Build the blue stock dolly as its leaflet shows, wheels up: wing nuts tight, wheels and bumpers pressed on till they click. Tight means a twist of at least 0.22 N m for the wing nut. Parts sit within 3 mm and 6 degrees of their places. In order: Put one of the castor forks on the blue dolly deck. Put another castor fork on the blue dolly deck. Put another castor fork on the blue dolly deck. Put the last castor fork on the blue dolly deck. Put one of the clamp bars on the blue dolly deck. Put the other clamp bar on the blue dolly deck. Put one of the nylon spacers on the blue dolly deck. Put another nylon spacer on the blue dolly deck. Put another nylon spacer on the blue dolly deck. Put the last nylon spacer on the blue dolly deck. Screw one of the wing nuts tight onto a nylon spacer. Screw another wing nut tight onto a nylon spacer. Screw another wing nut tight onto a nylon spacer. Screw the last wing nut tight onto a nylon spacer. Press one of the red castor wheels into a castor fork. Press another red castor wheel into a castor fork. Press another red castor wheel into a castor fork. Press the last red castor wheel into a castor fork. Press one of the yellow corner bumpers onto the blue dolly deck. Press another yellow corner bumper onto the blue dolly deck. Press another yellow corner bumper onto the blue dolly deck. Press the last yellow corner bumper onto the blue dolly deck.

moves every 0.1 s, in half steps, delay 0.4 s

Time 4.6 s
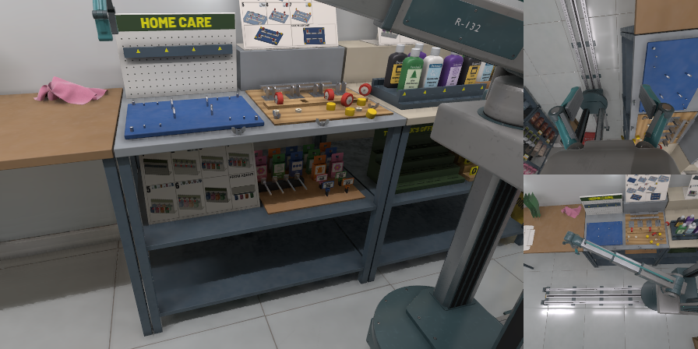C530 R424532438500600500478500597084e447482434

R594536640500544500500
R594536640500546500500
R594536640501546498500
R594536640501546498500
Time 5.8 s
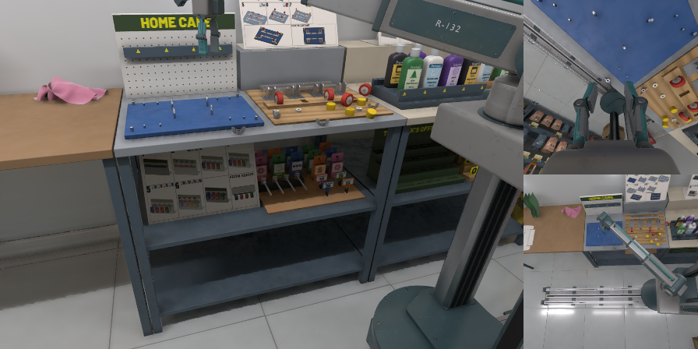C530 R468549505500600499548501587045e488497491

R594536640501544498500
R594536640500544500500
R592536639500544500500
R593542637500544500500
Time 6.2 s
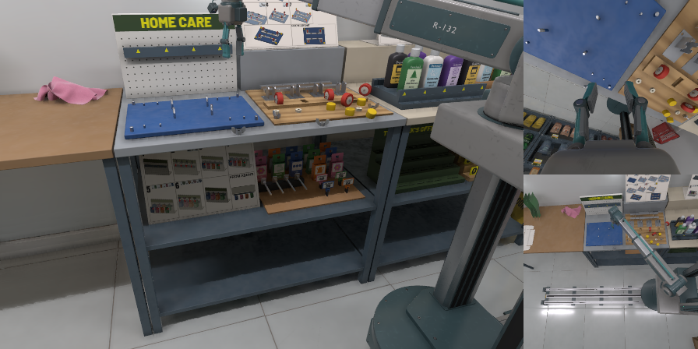C530 R484555529500600500570500572045e502502512

R590550634501544498500
R581566620501542498500
R566584598501538498500
R543588565501530498500
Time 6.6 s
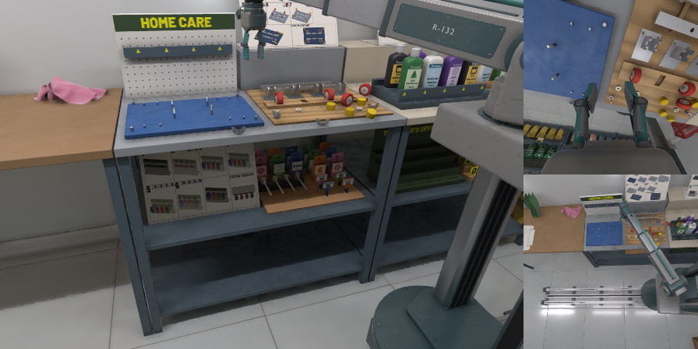C530 R499561552500600499586501552045e515508532

R522578533502520501500
R510556513
R503534502502504501500
R500516500
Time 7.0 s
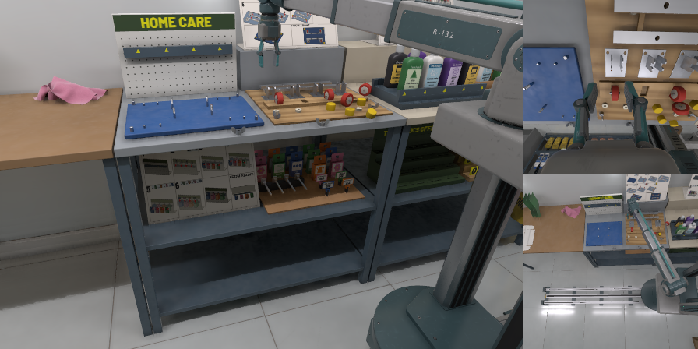C530 R512573571500600499595500530045e527516551

hold
hold
hold
R498518499
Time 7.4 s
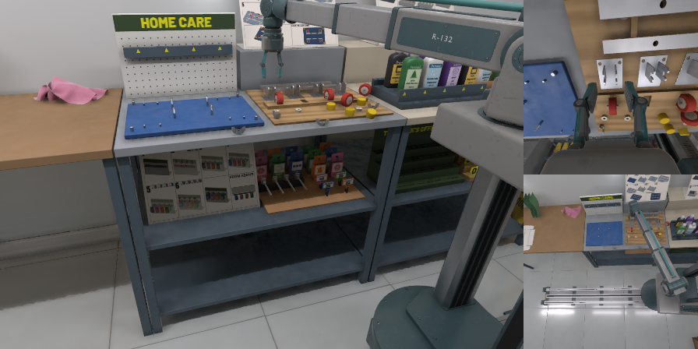C530 R514582574500600500597501524045e529526554

R500538497500498500500
R500558497500496500500
R500566497498494499500
R500562497
R498552499
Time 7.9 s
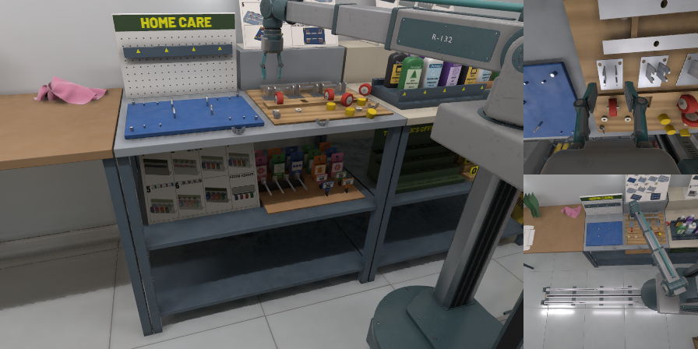C530 R514583574500600500597500524045e529527554

R498536499
R500520500
R500510500
hold
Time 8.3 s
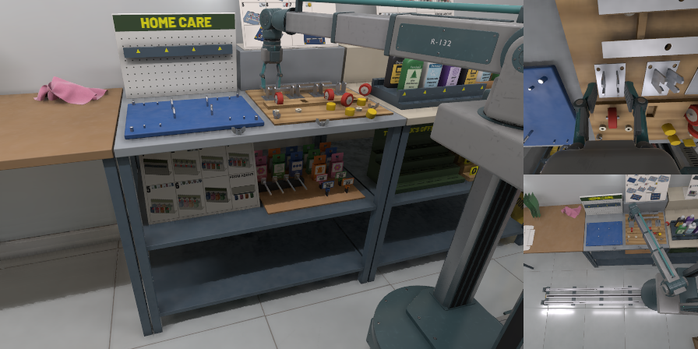C530 R514593574500600500597500526045e529536554

hold
R500500500500500500460
R500500500500500500460
R500500500500500500460
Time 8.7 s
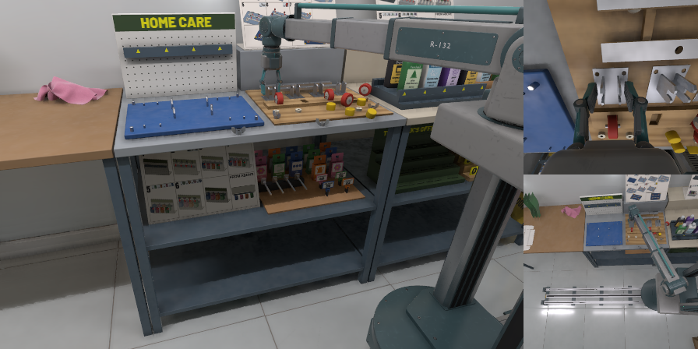C530 R514598574500600499596500526045e529540554

hold
R500500500500500500461
hold
hold
hold
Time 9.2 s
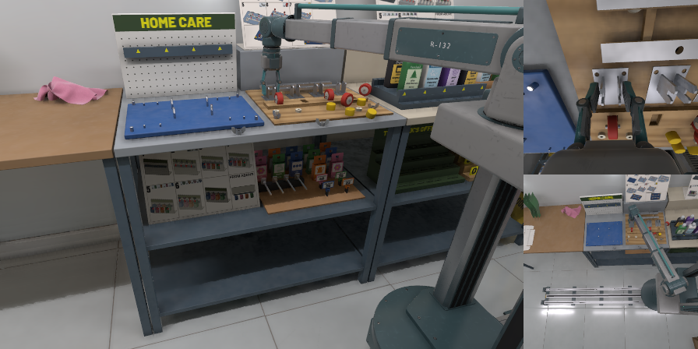C530 R514598574500600499596500526033e529540554

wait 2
R500478500
R492454497
R467428484
R431416468
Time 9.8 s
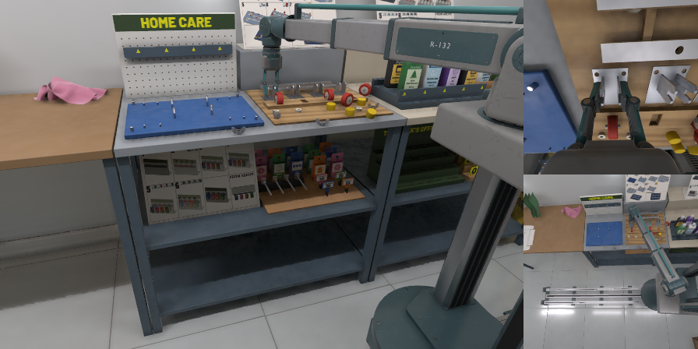C530 R514598574500600500596500526028e529540554

R396430454500498500500
R372456446
R360480438
R354496436
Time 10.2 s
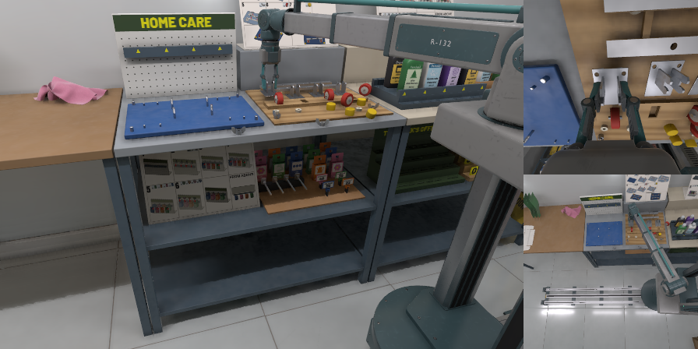C530 R511590572500600500596500527028e528535553

R365506439
R381516447
R419526464
R452530480
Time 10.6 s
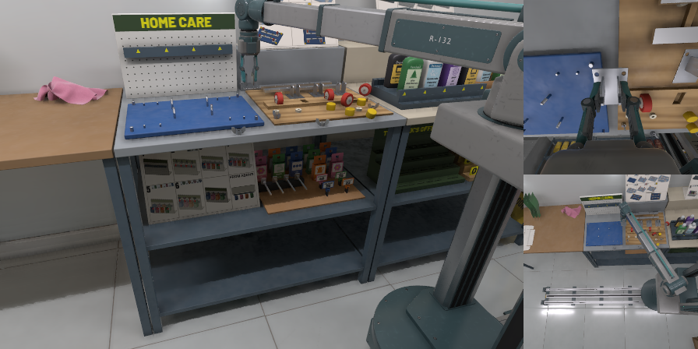C530 R490583563500600500596500527028e510527546

R479524491
R492514497
R498506499
R500504500
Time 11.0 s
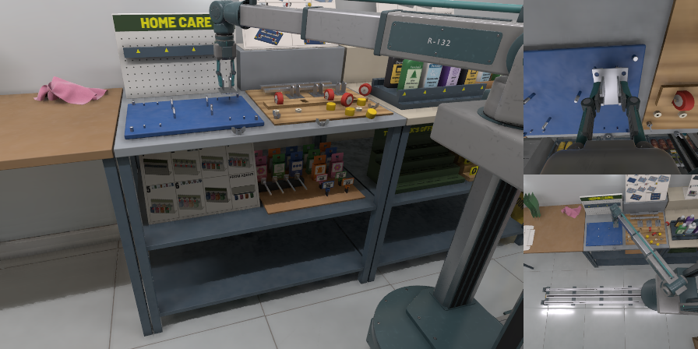C530 R472586555500600500596500527028e492529539

hold
hold
hold
R501498498
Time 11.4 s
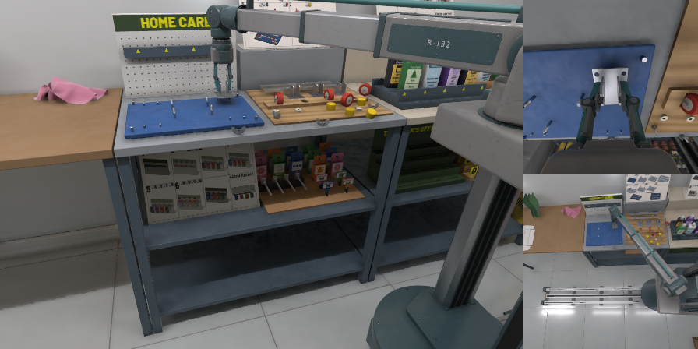C530 R470589554500600500596500527028e489532538

R502500497
R505500497500498500500
R504504498
R503508500
R501510498
R500512500
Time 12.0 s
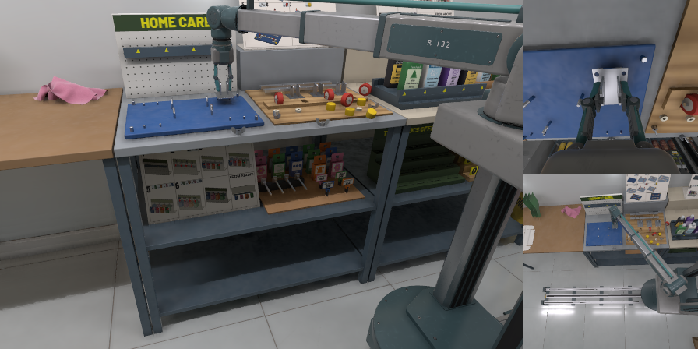C530 R470589554500600500596500527028e489532538

R500512500
R500512500
R500512500
R501512498
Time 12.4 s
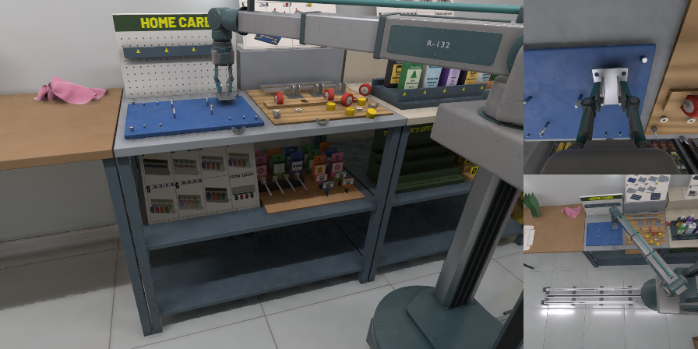C530 R471591554500600500596500528028e490533538

R500510500
R500510500
R500510500
R500510500
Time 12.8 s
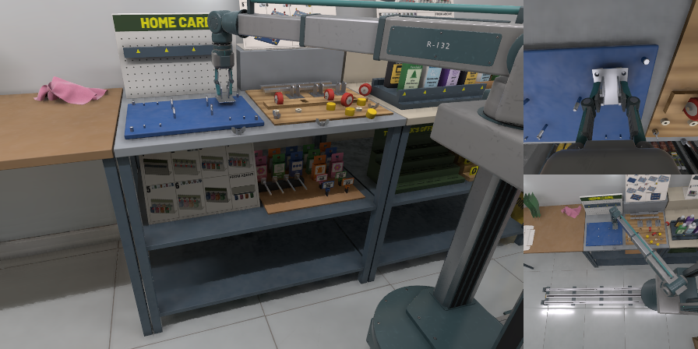C530 R471593554500600500596500528028e490535538

R500508500
hold
hold
R500502500500500500515
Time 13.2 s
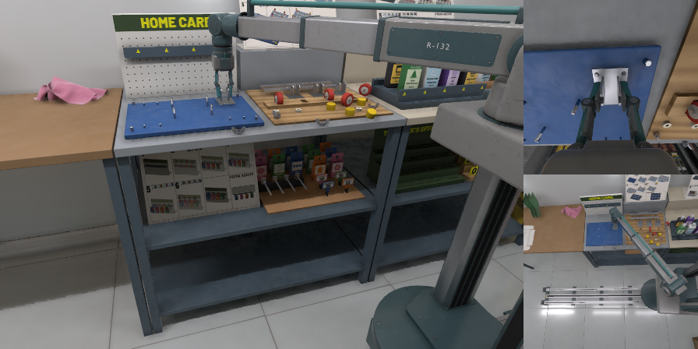C530 R471595554500600500596500528028e490537538

hold
hold
hold
hold
hold
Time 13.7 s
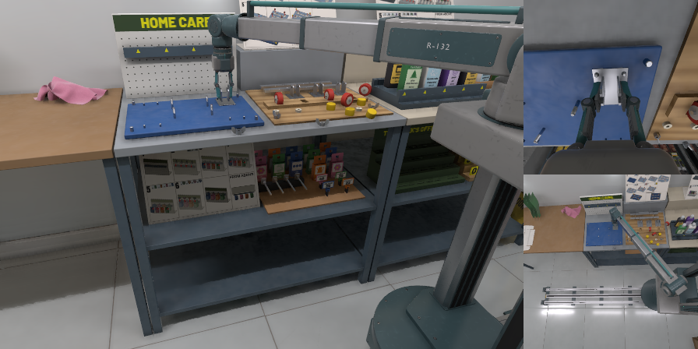C530 R471595554500600500596500528028e490538538

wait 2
R500478500
R506452502
R530420511
R561406523500500500505
R600420538
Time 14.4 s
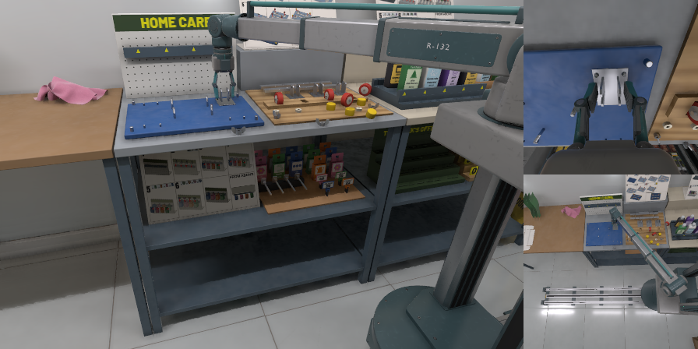C530 R471596554500600500596500528043e490538538

R627446549
R643474554500502500496
R649488556
R652496559
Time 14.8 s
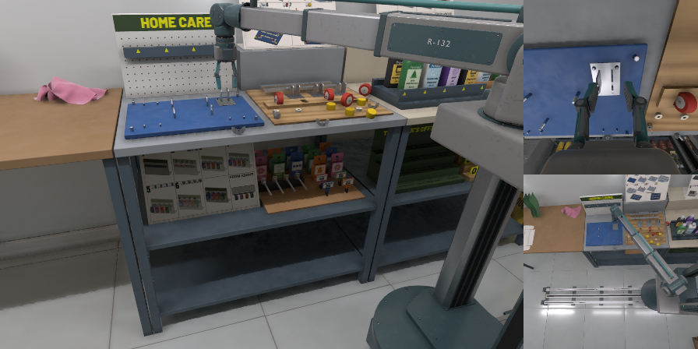C530 R475585555500600500596500528044e494529539

R652500559
R652504559
R649510556
R636522553
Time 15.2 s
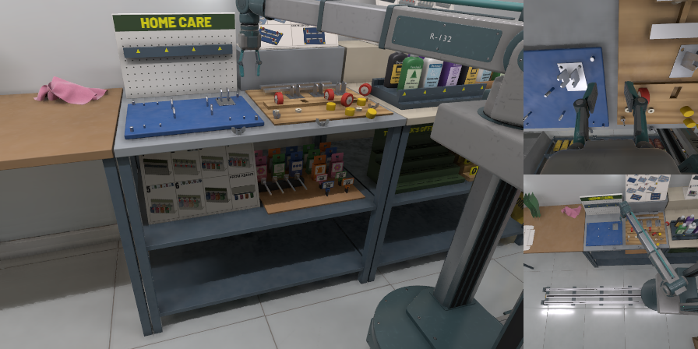C530 R497578564500600500596501528044e514523546

R615536545
R576544529
R542544515
R515532507
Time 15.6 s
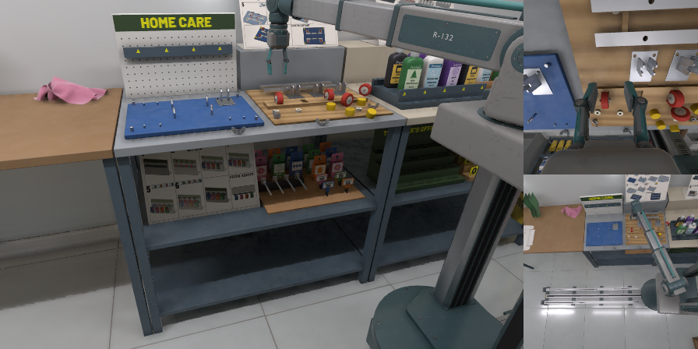C530 R522578574499600499596501527044e537523554

R506522502
hold
R500504500
hold
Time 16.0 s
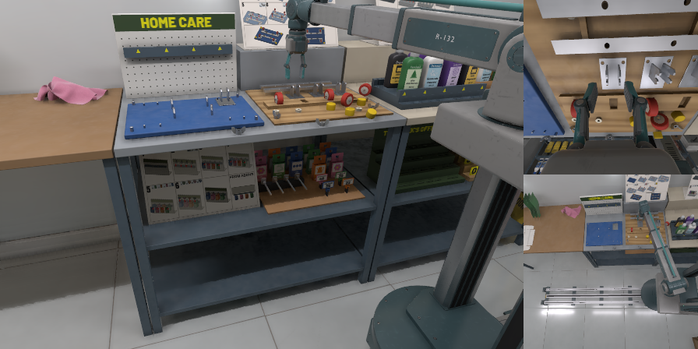C530 R537585580500600499596501527045e550529559

hold
R498520499
R500540500
R500552500
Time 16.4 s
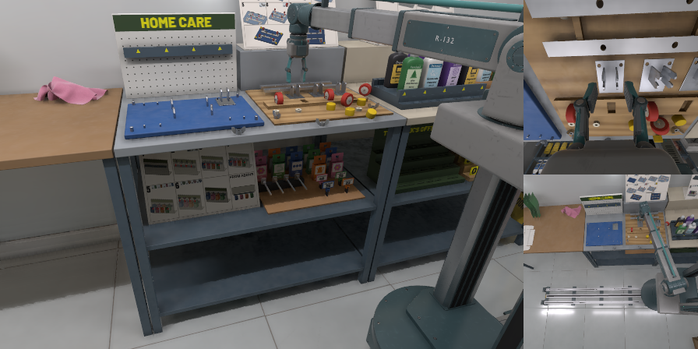C530 R538588580500600500596500527045e551531559

R500550500
R501538498
R500524500
R500512500
hold
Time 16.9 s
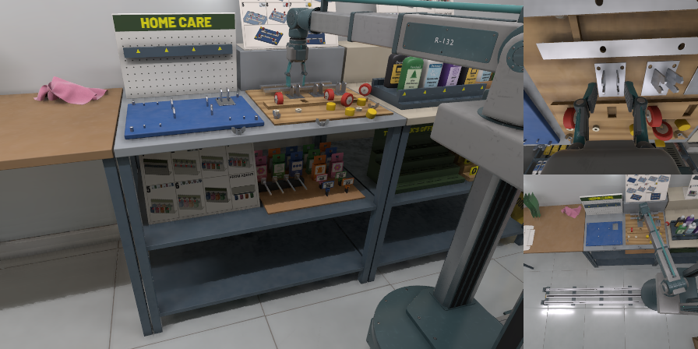C530 R538592580500600500596500527044e551535559

hold
R500500500500502500460
R500500500500502500460
R500500500500500500460
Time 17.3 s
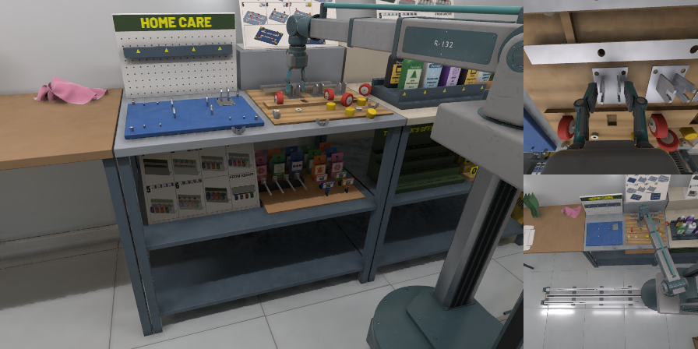C530 R538598580500600500596500527045e551540559

hold
R500500500500500500462
hold
hold
hold
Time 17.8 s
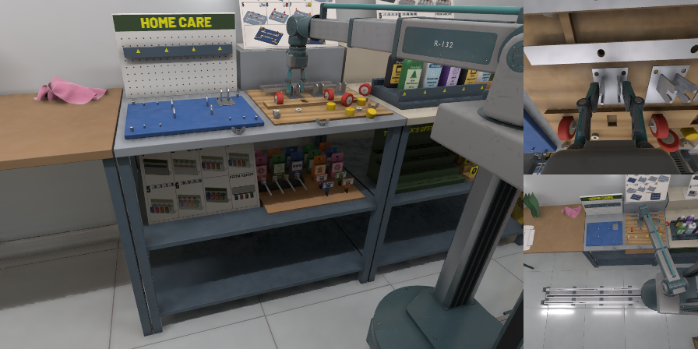C530 R538598580500600500596500527033e551540559

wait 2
R500472500
R492444497
R463412486
R426400475
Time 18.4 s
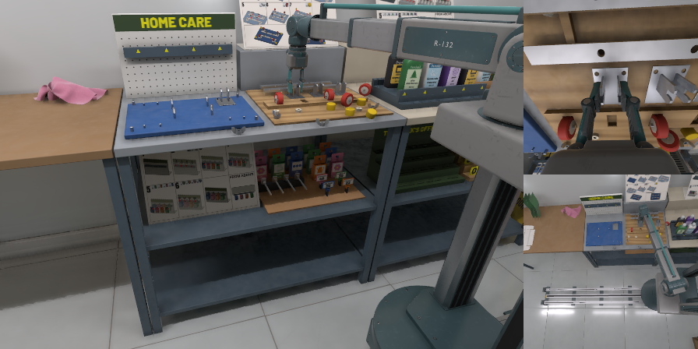C530 R538598580500600500596500527028e551540559

R386418461
R359448453
R343476448500498500500
R337490445
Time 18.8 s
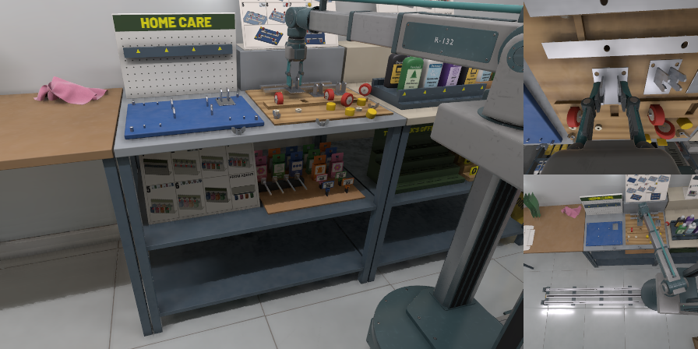C530 R535588579500600500596500527028e549534558

R334496443
R335498441
R335498441
R335498444
